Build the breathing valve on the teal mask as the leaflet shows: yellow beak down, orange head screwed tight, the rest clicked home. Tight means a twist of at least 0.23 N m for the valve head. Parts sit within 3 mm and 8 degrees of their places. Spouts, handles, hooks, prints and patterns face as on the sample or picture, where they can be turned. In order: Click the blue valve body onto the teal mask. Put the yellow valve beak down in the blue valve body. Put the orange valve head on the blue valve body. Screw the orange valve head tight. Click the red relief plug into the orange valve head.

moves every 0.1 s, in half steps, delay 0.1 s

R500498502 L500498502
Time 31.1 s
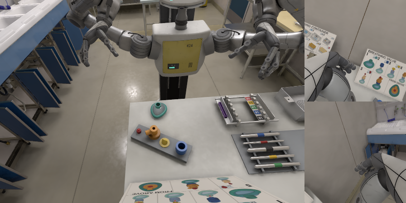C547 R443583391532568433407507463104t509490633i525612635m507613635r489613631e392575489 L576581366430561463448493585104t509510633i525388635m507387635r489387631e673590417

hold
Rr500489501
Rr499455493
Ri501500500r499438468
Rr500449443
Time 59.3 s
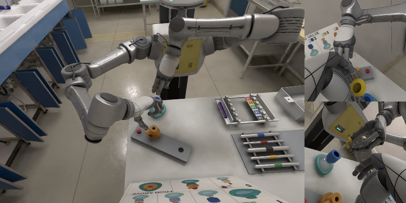C547 R493627344528596500562482576070t512508634i526594635m507594636r489544571e413602386 L499618380475597502518503598037t514478634i525424635m506424635r489453560e602559384

R508542500486492523500 L497532507498498466500t499488498
R507532503491494518500 L499524506497498474500t499488498
R505520505494496511500e509488494 L499516504499500484500t499488498m501506499
R505510503497498507500e506492497 L500508502499500492500t499488498
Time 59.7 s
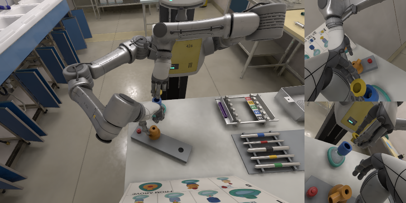C547 R494636344514599493559498580070t512508634i526594635m507594636r489544571e417601383 L499624381497600500517500599037t514478634i525424635m506424635r489453560e588555385

Re504500497 Lt499488498
Lt499488498i499506499
L502498502500500500500t498492498i500504499m499505498
Lt498492498
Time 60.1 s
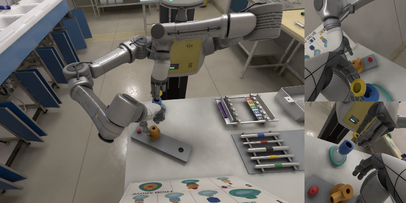C547 R494637344512599492559499581070t512508634i526594635m507594636r489544571e417599383 L499625381499600500517500598037t514478634i525424635m507423636r489453560e586555385

R501504504 L500502502t498490498i499505499m500506498
R501514504498500500500 L496508503t499488498
R502532502 L496516503t499487498i499505499m500506499
R502548502 L496522501498500500500t499487498
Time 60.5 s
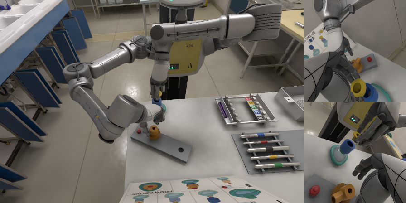C547 R494638344512599492559500581070t512508634i526594635m507594636r489544571e417600383 L499626381500600500517500598038t514478634i525425635m507424635r489453560e585556385

R503554504 L498526500t499488498
R501544504 L500524502t498488498m500507498
R500528502t500502500i500495501m500496500 L503520504t498488498
R502514502t501503500i500494501m500495500 L503518504t498488498
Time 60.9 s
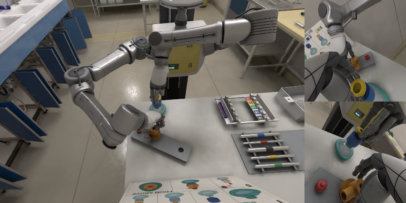C547 R494649344512599491559500581069t512508634i526594635m507594636r489544571e416605383 L498632381500600499517501598037t514478634i525425635m507424636r489453560e583558384

Ri500495500m500495500 L502516502t499494499i500503499m500503499e492504500
Rt501503500i500496500m500495500 L500514502t500499500i500499500m499500500e494504499
Rt501503500i500495500m500494500 L501510504t500501500m500499500
R500498502t501503500i500495500m500494500 Lm500499500
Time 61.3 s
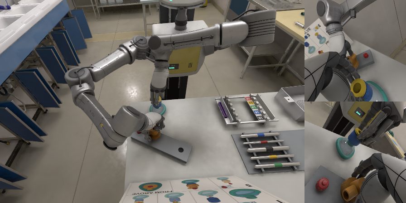C547 R494651344512599491559500581060t512511634i526587636m507588636r489544571e416606383 L498636381500600499517501599039t514479634i526424635m507423636r489453560e582559383

Rt501504500i500495500m500494500 Lt500501500i500499500m500499500
Rt501504500i500494500m500494500 Lt500501500m500499500
Rt500500499i500494500m500498500 Lt499505500i500495500m500495500
Rt500501499i500499499m500498499 Lt499507500i500490500m500491500r500502505
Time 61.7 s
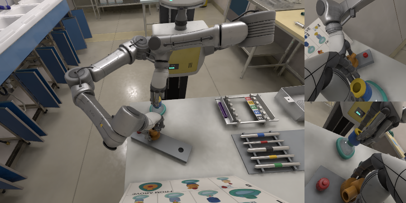C547 R494651344512599491559500581050t513514634i526580636m507580636r489544571e416606383 L498636381500600499517501598043t514480634i526422635m507421636r489453560e582559383

Rt501509499i499497499m500496498r500500499 L502498502t499505500m500493499r500501505
Rt501517499i499495499m500494498r500500497 Lt500501500i500496500r500501506
Rt501520498i499492499m500492498 Lr500501505
Rt501518498r500500497 L502492502r500502505
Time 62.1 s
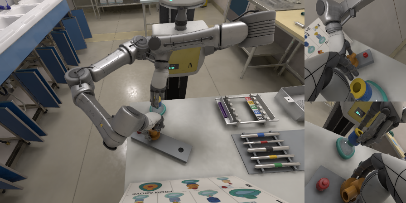C547 R494651344512599491559500581048t513516634i526580635m507580635r489544569e416606383 L498636381500600499517501598056t513486634i526413635m507413635r489455567e582559383

R502494502t501518497i499490498m500490497r500500497 L502482502
R503488504t501518497r500500497 L503472504501500504500
R503480504t501518497r500500497 L505466503500498510500
R501472504496500499500t501518498m500490498r500501497 L509470502502498520500
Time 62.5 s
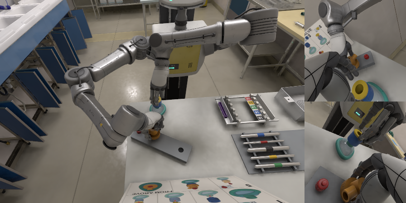C547 R494650344512599491559500581047t513516634i526579635m507580635r489544566e416606383 L498633381499600500517501598056t513485634i526413635m507413635r489457571e583558384

R501464504491500498500t501518498r500501497 L515478505504498530500
R498454509489500494500t501519498r500501497 L523488506502498534500
R495444517488500492500t501519497 L527498505503500536500
R492442532488500492500t501519497r500501498 L529504503505500536500
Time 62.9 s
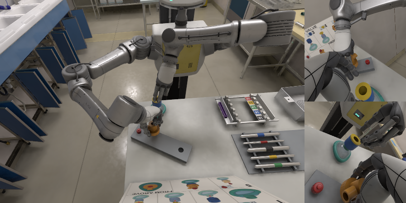C547 R493641345515598485559503581047t513515634i526579635m507579636r489545562e414602385 L500628381476597501515503599056t513485634i526413635m507413635r489457571e595559383

R495444548491502494500t501519497 L531506500505500536500
R499454561493502495500t501519497r500501499 L530506498505500536500
R503466569495500497500t501519497 L532506496505502536500
R509472571500500498500t501519497 L533504492507502535500
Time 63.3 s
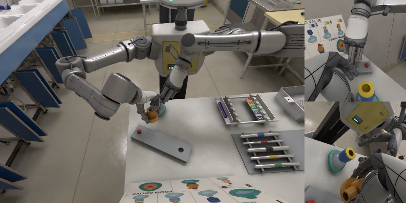C547 R492631355519596478560507580047t513516634i526579635m507579636r489546560e407597393 L505629381451587504515504599056t513485634i526413635m507413635r489457571e613569380

R514476573504500501500t501519497 L535504489507502535500
R518476572509502504500t501519497 L537502489507504535500
R519476570511502506500t501519497 L539500489509506535500
R518482566513502506500t501519497 L537498489508506533500
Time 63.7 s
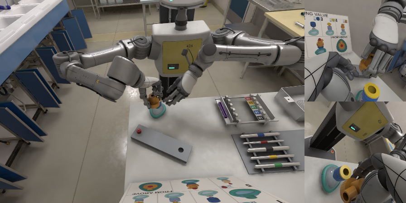C547 R495625370517597480561505579047t513515634i526579635m507579636r489546560e403594398 L512630379431571510517503599055t513485634i526413635m507413635r489457571e633583382

R517494558514502508500t501519497 L535496489508506529500e578548536
R512504543514500508500t501519497 L527496491508506523500
R506512521511500506500t501519497 L515498495507504515500
R501512506t501519497 L506500499503502507500
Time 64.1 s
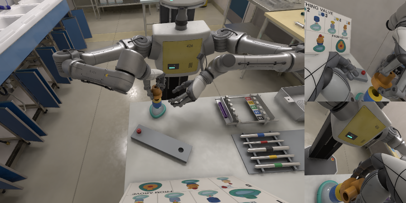C547 R498625381512599489561502579047t513515634i526579635m507579636r489546560e404592398 L518629377419556517521500598055t513485634i526413635m507413635r489457571e649593389

R500506502t501519497 L500500502501502504500
Rt501519497
Rt501519497
Rt501519497
Rt501519497 Lt500501500i500499500m500501500
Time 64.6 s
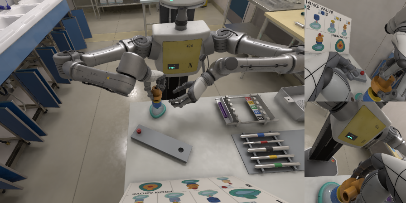C547 R498626381511599490562501579047t513515634i526579635m507579636r489546560e404593397 L518629377418554518522500598055t513485634i526413635m507413635r489457571e651596390

Rt501519497 Lt499506501i498492501m499511497
Rt501519497 Lt498515501i495483501m498531478
Rt501519497 Lt497520500i494480500m499536457
Rt501519497 Lt497518498i493484498m501522458
Rt501519497 Lm501508474
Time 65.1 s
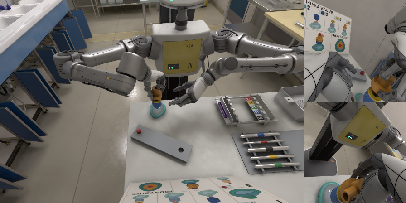C547 R498626381511599491562501579047t513515634i526579635m507579636r489546560e404593397 L518629377418554518522500598061t511496635i522399637m505439620r489457571e651596390

Rt501519497 Lm501501489
Rt501519497 Lm500501494
Rt501519497 Lm500500496
R500502502t501519497 Lt501496501i500503501
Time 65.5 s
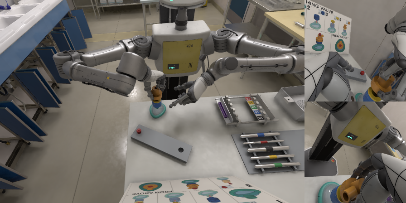C547 R498626381511599491562501579047t513515634i526579635m507579636r489546560e404593397 L518629377418554518522500598073t509510633i517389635m507453583r489457571e651596390

R500510502t501519497 Lt501492501i499507501
R503522504t502519497 Lt502490500i500510500
R503530504t502519497 Lt502490500i500510500
R503530504t502519497 Lt502490500i500509499
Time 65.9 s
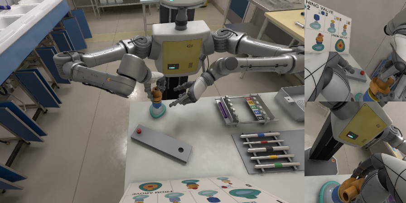C547 R498629381511599490562501579047t513515634i526579635m507579636r489546560e404594397 L518629377418554518522500598060t510502634i516398636m506453580r489457571e651596390

R503522504t502519497 Lt502490500i500509500
R501514504t502519497 Lt502490500i500509500
R501506504t502519497 Lt501496500i500505500
Rt502519497i499492499 Lt501496500i500503500
